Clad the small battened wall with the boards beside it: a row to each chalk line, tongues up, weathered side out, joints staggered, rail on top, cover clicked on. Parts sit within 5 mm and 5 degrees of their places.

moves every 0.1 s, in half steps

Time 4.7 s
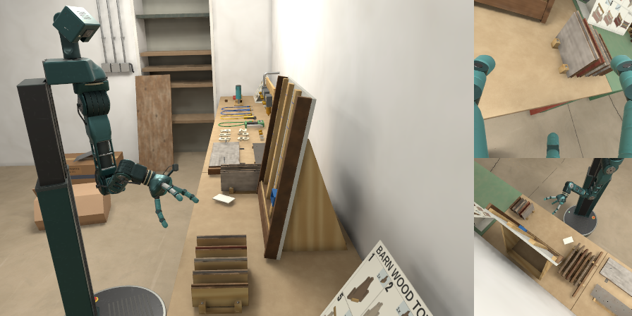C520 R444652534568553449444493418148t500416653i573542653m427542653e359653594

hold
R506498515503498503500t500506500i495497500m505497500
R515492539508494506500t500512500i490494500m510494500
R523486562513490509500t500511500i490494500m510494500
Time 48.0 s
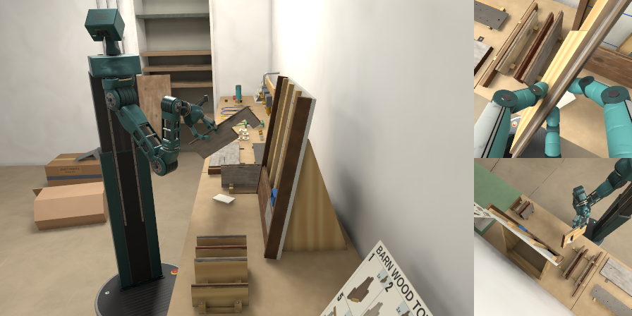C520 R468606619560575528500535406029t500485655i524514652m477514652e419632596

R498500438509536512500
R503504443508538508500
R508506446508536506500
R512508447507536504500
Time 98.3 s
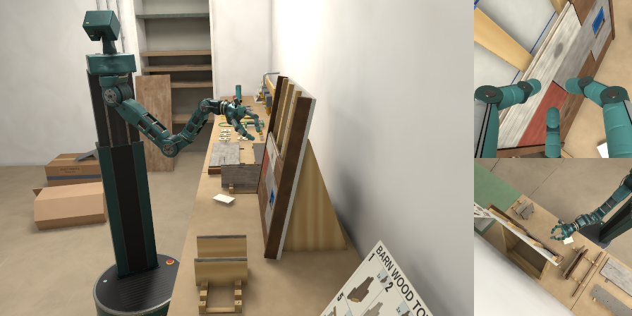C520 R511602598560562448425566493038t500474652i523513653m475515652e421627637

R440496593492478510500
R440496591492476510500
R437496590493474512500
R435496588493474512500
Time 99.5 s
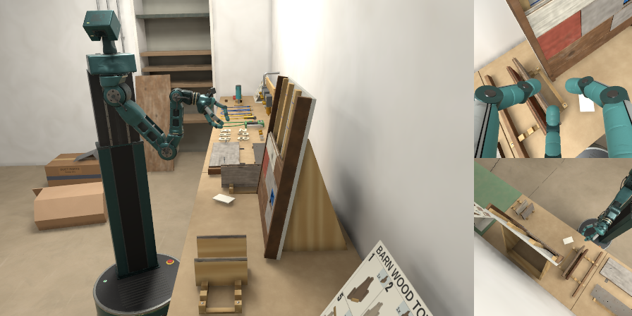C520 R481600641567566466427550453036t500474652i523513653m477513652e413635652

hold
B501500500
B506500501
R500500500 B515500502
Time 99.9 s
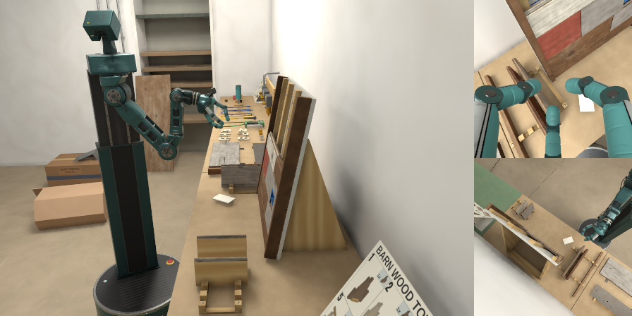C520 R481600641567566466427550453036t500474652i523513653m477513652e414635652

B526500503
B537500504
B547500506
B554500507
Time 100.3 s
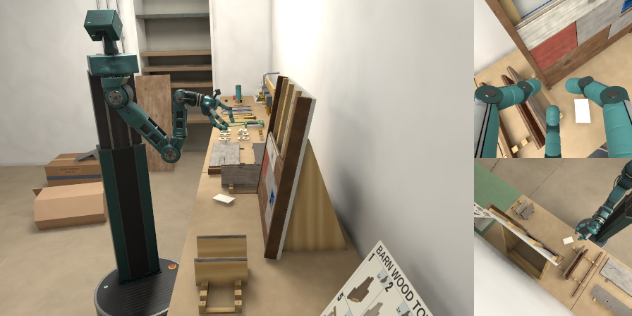C520 R488600629567566467427550452036t500474652i523513653m477513652e421635639

B559501508
B564501508
B566501507
B566500506
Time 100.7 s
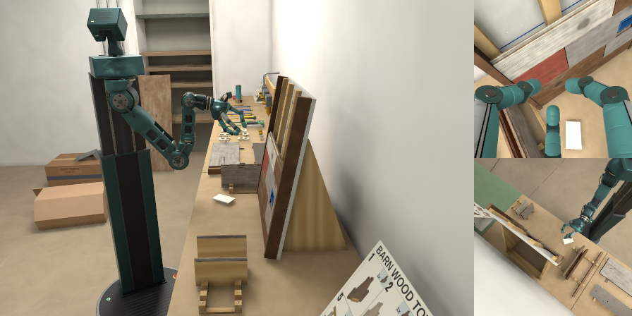C520 R501600608568566469429550451036t500474652i523513653m477513652e433635616

B565500507
B561501508
B556501508
B549500505
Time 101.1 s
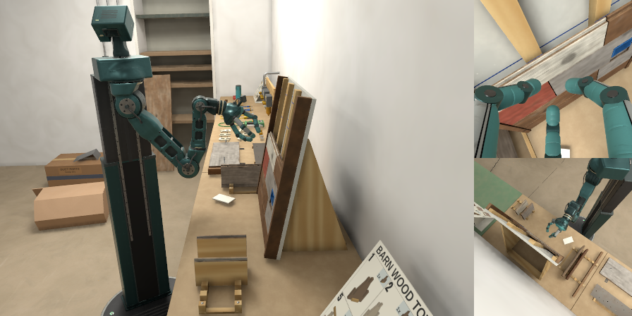C520 R515601586569566470430550449036t500474652i523513653m477513652e446635594

B540500503
B530500504
B520500503
B510500501
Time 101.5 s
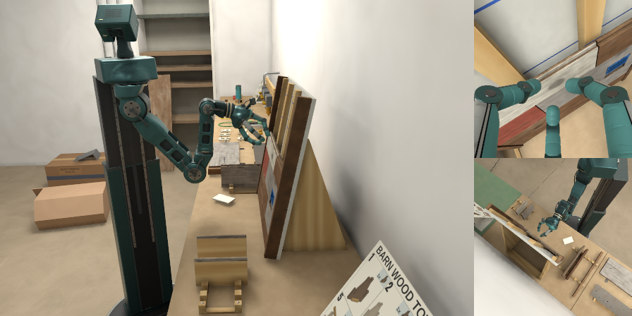C520 R522601575569567471430550448036t500474652i523513653m477513652e454635582

hold
hold
hold
hold
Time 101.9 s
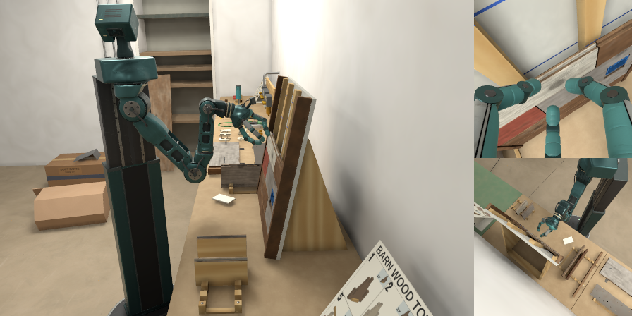C520 R521600576569566471430550448036t500474652i523513653m477513652e454635582

hold
R496510524497492503500
R490520555491482506500
R486528576488474508500
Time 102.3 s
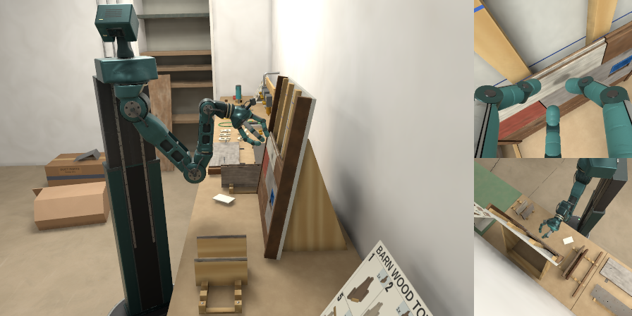C520 R521603581569567473433546443036t500474652i523513653m477513652e452636584

R482534588488470509500
R481542588488468509500
R482548586488468508500
R481552584487468506500
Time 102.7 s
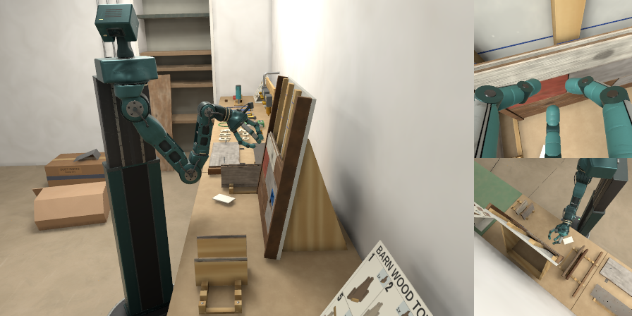C520 R517612600570569483446536424036t500474652i523513653m477513652e445640590

R481554584487466506500
R483556583489466505500
R485560583489466505500
R487560580487468506500
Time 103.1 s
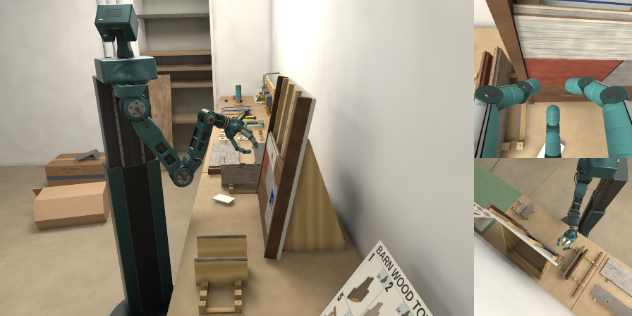C520 R513624619570571493465526410036t500474652i523513653m477513652e436644593

R489560580487468506500
R493562581489466505500
R499564579489466505500
R507564573489468505500
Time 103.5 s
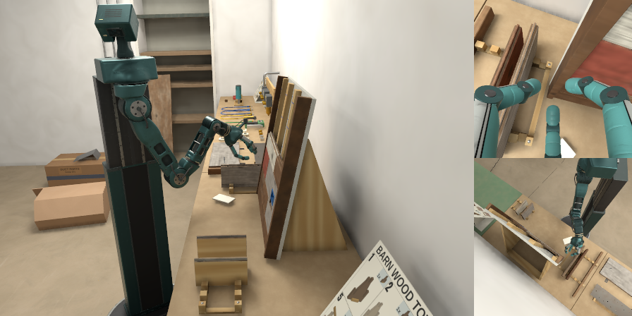C520 R512638637568573503488516402036t500474652i523513653m477513652e431646595

R514562565489472505500
R518552551491476505500
R515540539495480504500
R510522522
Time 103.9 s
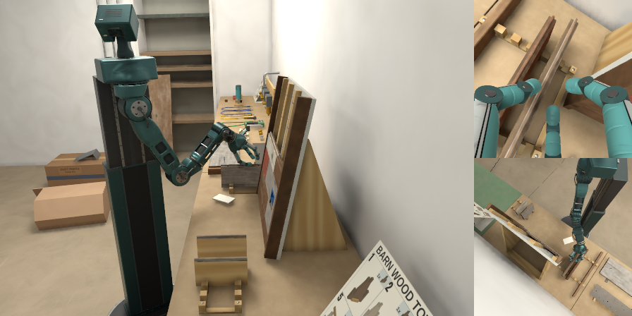C520 R515649649564576510505508400036t500474652i523513653m477513652e433645597

R502508506500496500500
hold
R499498498
R500502500
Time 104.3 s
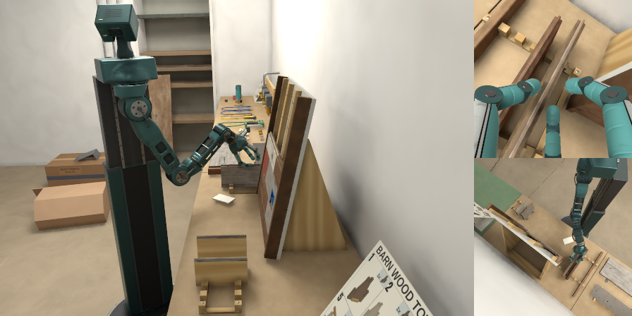C520 R515650650564576511507508401036t500474652i523513653m477513652e433645597

R498516501
R496532501
R498538501
R498536501
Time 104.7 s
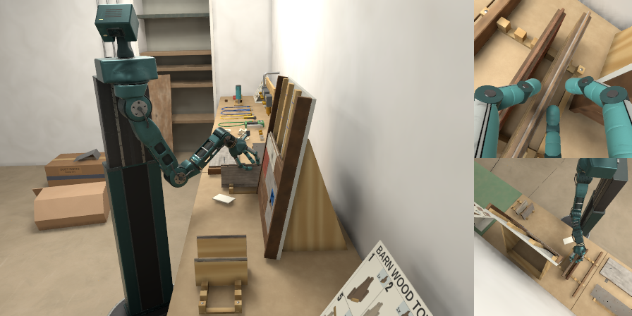C520 R515656650564576511507508401036t500474652i523513653m477513652e431646596

R498530501
R501522502
R501514502
R499508504
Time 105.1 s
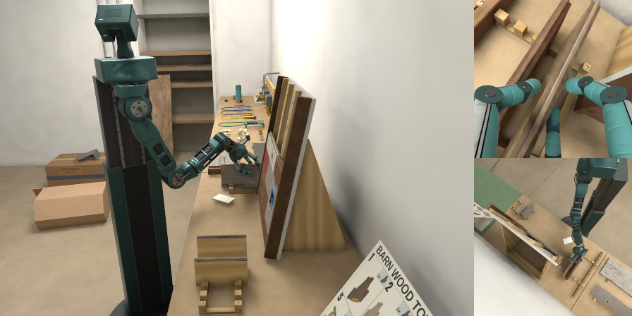C520 R515661650564576511507508401036t500474652i523513653m477513652e429647595

hold
R500500500
hold
hold
Rt500509500i499499499
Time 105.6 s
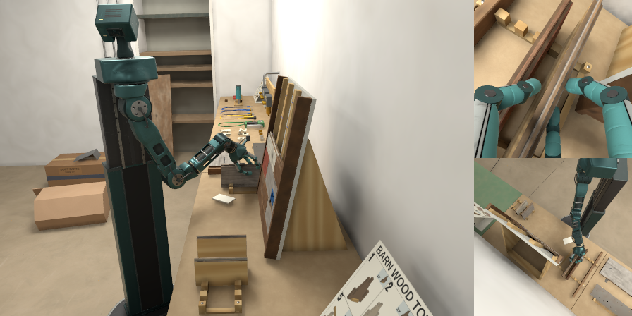C520 R515662650564576511507508401036t500474652i523513653m477513652e429647595

Rt500520499
hold
Rt500519497
Rt500527492i498499500m502499500
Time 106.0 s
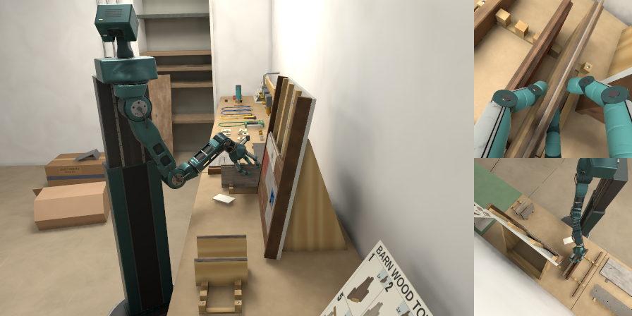C520 R515661651564576511507509401031t500485656i524514653m476514653e429647595

Rt500531487i496498500m504498500
Rt500537479i493496499m506496499
Rt500540471i490494497m509495497
Rt500538472i488493495m511493496
hold
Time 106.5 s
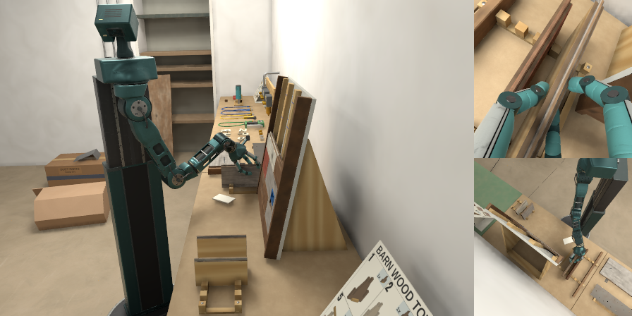C520 R515661651564576511507509401031t500486656i525514654m476514654e429647595

hold
hold
R499484498
R499460498
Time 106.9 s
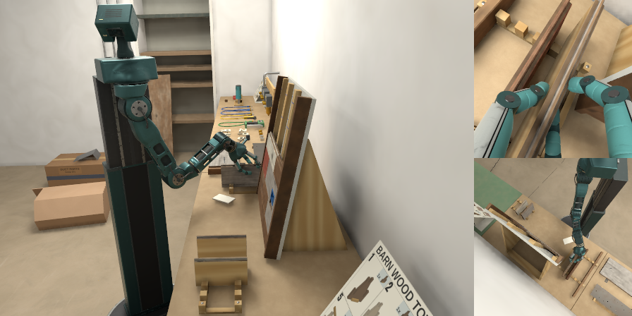C520 R515659651564576511506509401030t500486656i525514654m476514654e429647595

R497434497
R483426490496502501500
R449442479495510504500
R416462473493516504500
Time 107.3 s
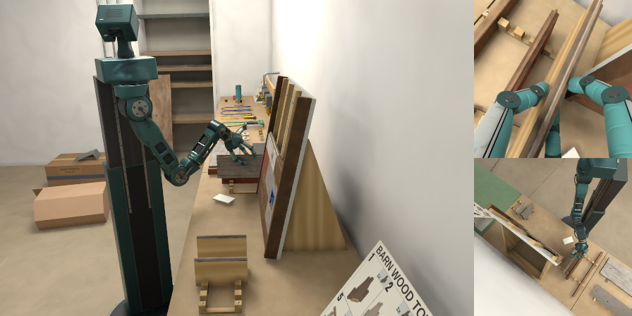C520 R508647647563578506502506400030t500487656i525514653m475514654e431645597

R399470480493518506500
R394466492498520507500
R397458501502524508500
R405452503504528507500
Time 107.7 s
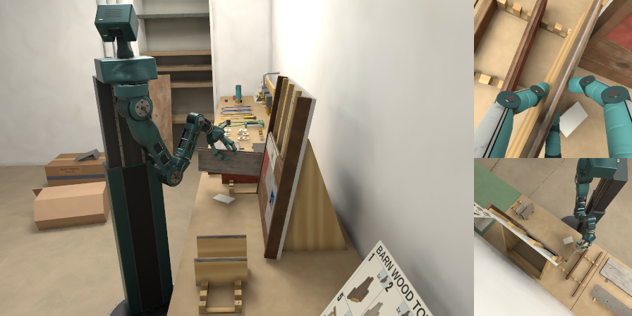C520 R486639645559580495485505401030t500487656i525514653m475514654e423647600

R429452492505534505500
R454458477504536501500
R483462461503538497500
R503468449501538496500
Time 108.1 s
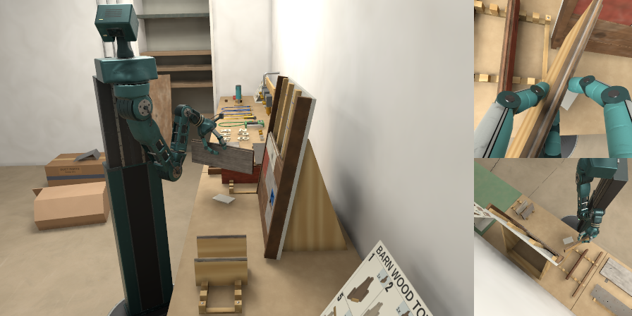C520 R478630639556581482460508409030t500487656i525514653m475514654e422645608

R518470443498538494500
R527470439496538493500
R532468433495538491500
R534466428495538491500
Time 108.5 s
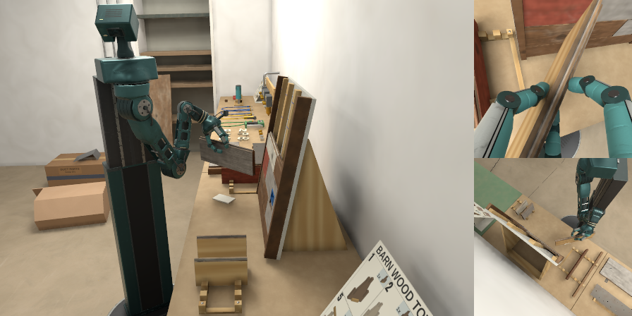C520 R484624624553577465436509424030t500487656i525514653m475514654e426643611

R535460424497538488500
R537456422497536488500
R539452417497536488500
R541450414499536488500
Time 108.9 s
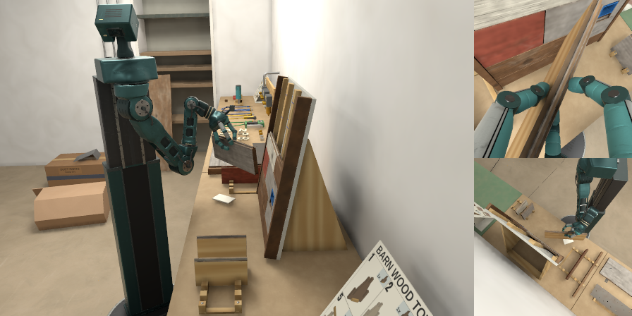C520 R492614606547572450418514444030t500487656i525514653m475514654e435639612

R538448413501534487500
R536446411501530487500
R536444411501530487500
R536444411501530487500
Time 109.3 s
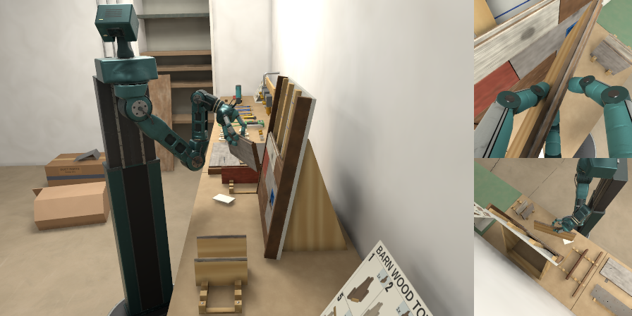C520 R500603586540569440409522465030t500487656i525514653m475514654e448632608

R536446411503528489500
R535446409505526488500
R537446409505524488500
R538448411505524488500
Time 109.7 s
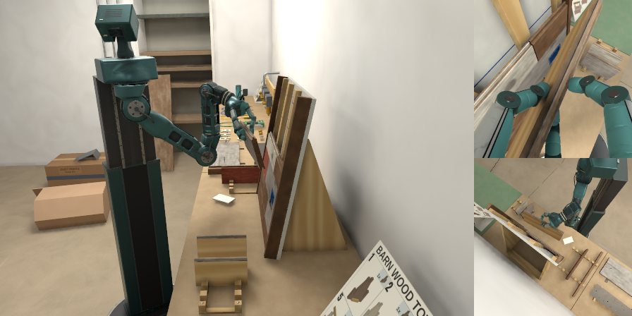C520 R508592566533569436406531484030t500487656i525514653m475514654e462624599

R539452415506522490500
R540458421508518490500
R540466433508514490500
R534476449506510490500
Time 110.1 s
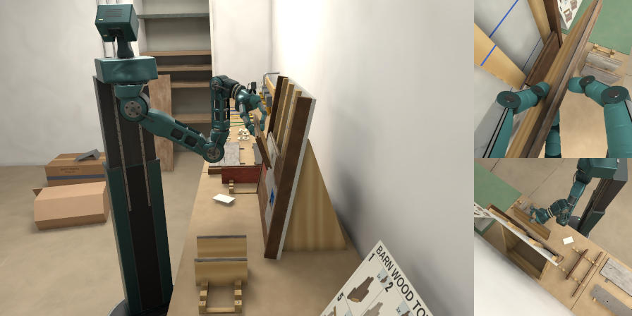C520 R517584550529571435407537499030t500487656i525514653m475514654e472615587

R520486474
hold
R499496502499500498500
hold
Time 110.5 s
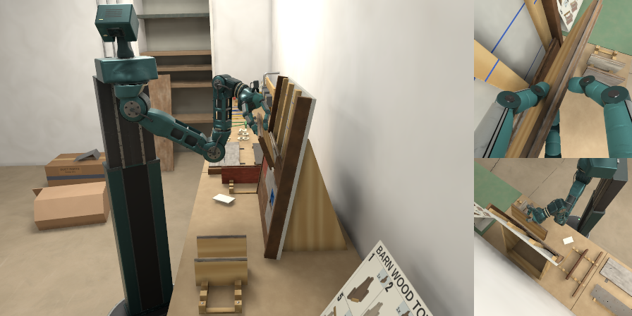C520 R518583548530570436408539500030t500487656i525514653m475514654e473614584

hold
R499500502500496494500
R499502504499492490500
R514504505499494496500
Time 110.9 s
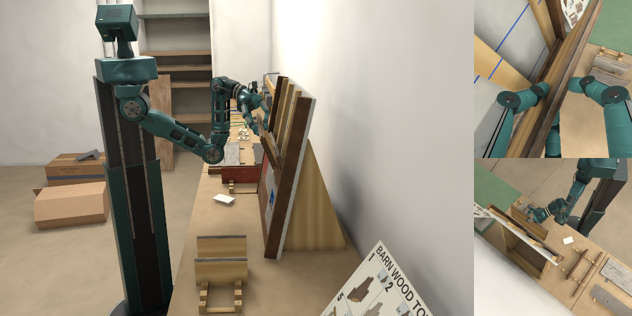C520 R519583548535569437410543497030t500487656i525514653m475514654e472616584

R530502502501496504500
R535502499500498506500
R530504496500500506500
R519502493
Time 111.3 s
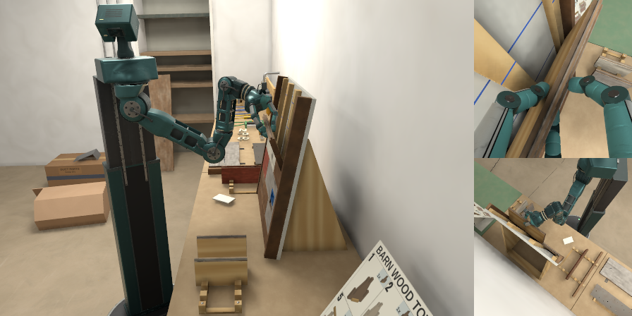C520 R526585548532571437408538497030t500487656i525514653m475514654e473614583

R508500490
R498504494
R495508497
R498510499t500509494i496498499m504498498
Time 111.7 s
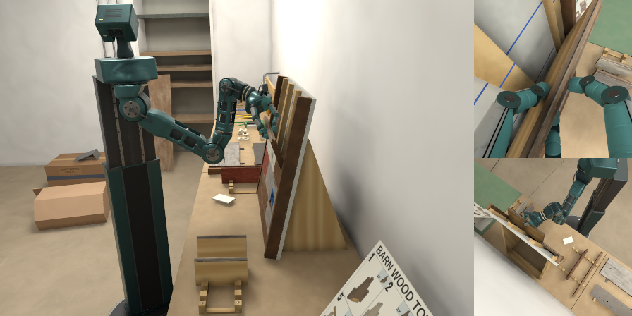C520 R526586547532571437408539496031t500487656i525514653m475514654e473615581

R499510498t500515490i494496498m506497497
Rt500521484i492495497m508495495
Rt500528480i490494496m510494495
Rt500533476i488493495m512493494
Rt500537475i486492495m513492495
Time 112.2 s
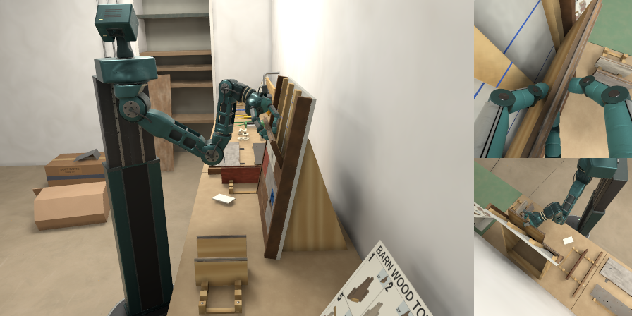C520 R526587547532571437408539497030t500486653i524514653m476514652e472616581

R500502500t500528483i489493496m511494496
Rt500510496i496498499m504498499
Rt500499500i501500500m499500500
Rt500499500i501501500m499501500
R502500499t500499499i502501500m498501500
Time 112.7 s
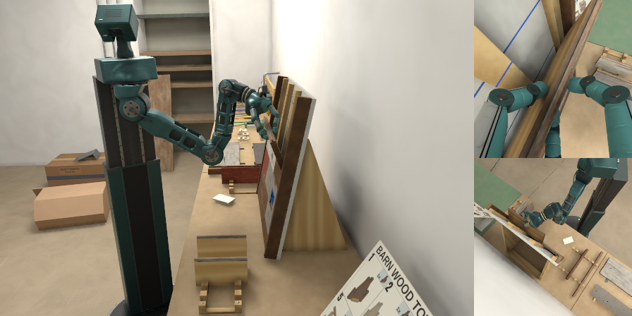C520 R526587547532571437408539497033t500483654i525514653m475514652e472616581

R502498499501500498500t500499499i502501500m497502500
R500496500501500496500t500498499i504502500m496502500
R498494501500500494500t500498499
R498492501500500492500i502501500m497501500
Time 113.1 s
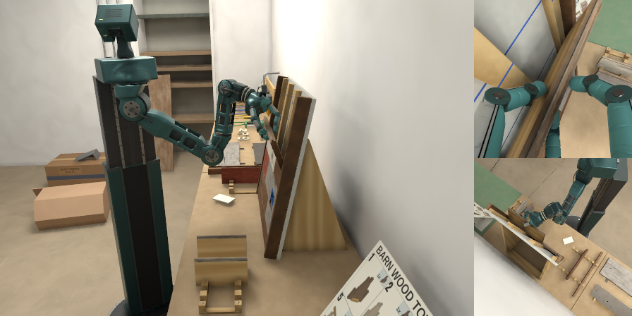C520 R526586547534570437409541497040t500481653i528516653m471517652e472616581

R498490501500500492500
R498486501499500490500i498499500
R504480499500500484500i497498500
R510476499501500479500i496498500m501499500
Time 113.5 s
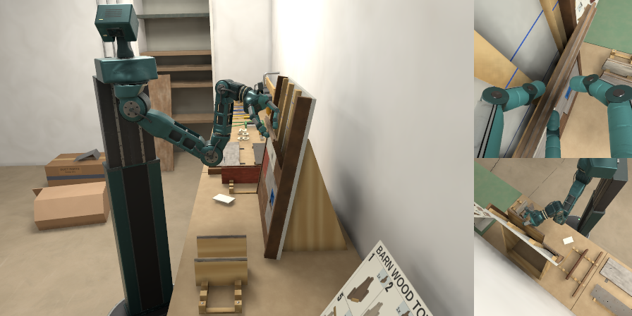C520 R526583547540566437413549497042t500480652i528516653m469518652e471617582

R516482500500500477500i496498500
R523490500500500477500i497498500
R527498501500500477500t500499501m501499500
R527500499501500479500t500495500m502499500
